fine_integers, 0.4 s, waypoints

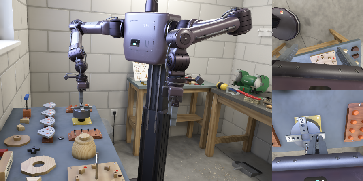R 276 -311 122, 0 0 -100, -58 -81 0, 7. L 439 380 253, 0 0 -100, 84 54 0, 110. Base. Camera 1192 745 552, -79 -56 -25, -59 80 7
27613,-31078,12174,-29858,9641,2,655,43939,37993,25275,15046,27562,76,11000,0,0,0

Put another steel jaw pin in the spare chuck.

27616,-31019,11649,-29853,9651,-20,0,43905,38007,25282,15043,27557,66,11000,7,1,2
